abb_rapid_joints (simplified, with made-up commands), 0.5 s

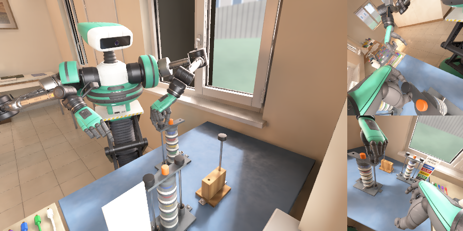R joints 69 65 -58 134 70 -63 54, 416 -87 234, -10 31 -94, 94 34 1, 49, tips 15 3 124, 15 90 125, 6 44 75, -10 40 66, -22 39 59. L joints -57 125 65 103 134 -61 -57, 457 134 250, 0 0 -100, 3 100 0, 14, tips 17 -27 124, 15 -68 126, 7 -45 63, -10 -42 56, -22 -41 51. Torso joints 243. Base. Camera 1095 -56 583, -85 33 -41, 38 92 -5
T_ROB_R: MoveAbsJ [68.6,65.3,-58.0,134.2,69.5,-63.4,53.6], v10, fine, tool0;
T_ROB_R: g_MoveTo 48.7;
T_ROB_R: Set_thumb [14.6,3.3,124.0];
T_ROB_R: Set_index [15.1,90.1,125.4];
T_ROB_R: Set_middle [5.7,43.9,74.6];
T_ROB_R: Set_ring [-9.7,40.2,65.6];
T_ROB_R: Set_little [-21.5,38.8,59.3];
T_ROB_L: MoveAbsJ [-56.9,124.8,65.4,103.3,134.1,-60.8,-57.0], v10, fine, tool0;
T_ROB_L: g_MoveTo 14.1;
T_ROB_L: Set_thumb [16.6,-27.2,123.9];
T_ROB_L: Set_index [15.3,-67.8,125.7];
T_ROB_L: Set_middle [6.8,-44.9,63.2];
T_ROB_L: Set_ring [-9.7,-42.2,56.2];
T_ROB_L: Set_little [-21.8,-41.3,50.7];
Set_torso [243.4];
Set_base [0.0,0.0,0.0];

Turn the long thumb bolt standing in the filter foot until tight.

T_ROB_R: Set_thumb [14.7,3.4,124.0];
T_ROB_R: Set_index [15.2,90.3,125.4];
T_ROB_R: Set_middle [5.7,44.0,74.7];
T_ROB_R: Set_ring [-9.7,40.2,64.9];
T_ROB_R: Set_little [-21.4,38.9,59.3];
T_ROB_L: MoveAbsJ [-64.6,144.1,70.5,80.4,141.4,-95.6,-107.0], v200, fine, tool0;
T_ROB_L: g_MoveTo 0.0;
T_ROB_L: Set_thumb [15.5,-41.2,119.8];
T_ROB_L: Set_index [17.3,-49.7,120.7];
T_ROB_L: Set_middle [6.8,-45.2,63.0];
T_ROB_L: Set_ring [-9.7,-42.5,56.0];
T_ROB_L: Set_little [-21.2,-40.6,51.2];
Set_base [0.2,0.1,0.0];
